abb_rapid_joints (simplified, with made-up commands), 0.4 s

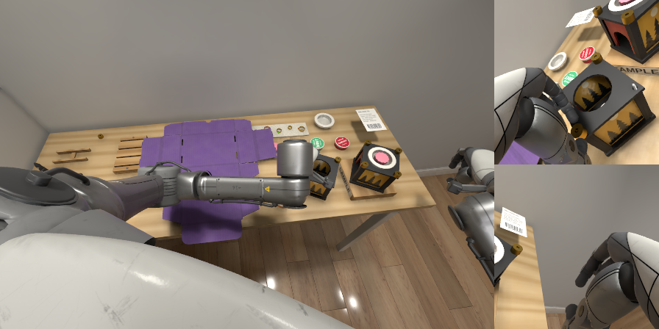R joints 12 43 -22 121 9 -68 42, 625 -336 993, 30 -5 -95, 95 0 30, 14, tips 16 29 122, 18 72 124, 7 47 80, -11 43 71. L joints 29 22 -60 117 2 -93 66, 527 20 907, 1 0 -100, -99 11 -1, 12, tips 16 -31 122, 18 -71 123, 7 -47 80, -11 -44 71. Torso joints 823. Base. Head 24 56. Camera 120 26 1510, 51 23 -83, 40 -92 0
T_ROB_R: MoveAbsJ [11.9,43.1,-21.8,120.8,9.0,-67.5,42.2], v10, fine, tool0;
T_ROB_R: g_MoveTo 13.9;
T_ROB_R: Set_thumb [16.2,29.4,122.3];
T_ROB_R: Set_index [17.6,72.2,123.8];
T_ROB_R: Set_middle [6.8,46.9,80.1];
T_ROB_R: Set_ring [-10.7,43.4,71.3];
T_ROB_L: MoveAbsJ [29.2,22.1,-60.2,117.2,2.4,-92.8,65.7], v10, fine, tool0;
T_ROB_L: g_MoveTo 12.2;
T_ROB_L: Set_thumb [16.5,-30.8,121.8];
T_ROB_L: Set_index [18.2,-71.1,123.2];
T_ROB_L: Set_middle [6.6,-47.3,79.7];
T_ROB_L: Set_ring [-10.6,-43.6,71.4];
Set_torso [823.5];
Set_base [0.0,0.0,0.0];
Set_head [23.8,56.0];

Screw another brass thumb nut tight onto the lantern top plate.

T_ROB_R: Set_thumb [16.5,29.7,122.5];
T_ROB_R: Set_index [17.7,72.3,123.9];
T_ROB_R: Set_middle [6.6,47.1,80.4];
T_ROB_R: Set_ring [-10.6,43.2,71.0];
T_ROB_L: MoveAbsJ [29.3,22.1,-60.3,117.1,2.3,-93.1,65.6], v10, fine, tool0;
T_ROB_L: g_MoveTo 8.0;
T_ROB_L: Set_thumb [17.5,-34.3,121.8];
T_ROB_L: Set_index [18.2,-67.6,123.3];
T_ROB_L: Set_middle [6.3,-47.0,79.4];
T_ROB_L: Set_ring [-10.6,-43.6,71.5];
Set_head [23.7,56.0];
